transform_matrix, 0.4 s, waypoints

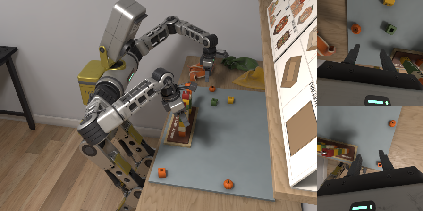R 409 -276 275, 34 16 -93, 42 -91 -1, 47. L 452 271 139, 0 0 -100, -6 -100 0, 56. Base. Camera 549 -1208 1027, -20 78 -59, 97 22 -4
right matrix: 0.843 0.418 0.338 0.409 0.386 -0.908 0.161 -0.276 0.374 -0.005 -0.927 0.275; gripper: 0.047
left matrix: 0.998 -0.060 -0.003 0.452 -0.060 -0.998 -0.003 0.271 -0.002 0.004 -1.000 0.139; gripper: 0.056
base: 0.000 0.000 0.000

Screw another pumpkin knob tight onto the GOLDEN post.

right matrix: 0.843 0.418 0.337 0.409 0.386 -0.908 0.160 -0.275 0.373 -0.005 -0.928 0.275
left matrix: 1.000 0.002 0.002 0.477 0.002 -1.000 0.004 0.331 0.002 -0.004 -1.000 0.074
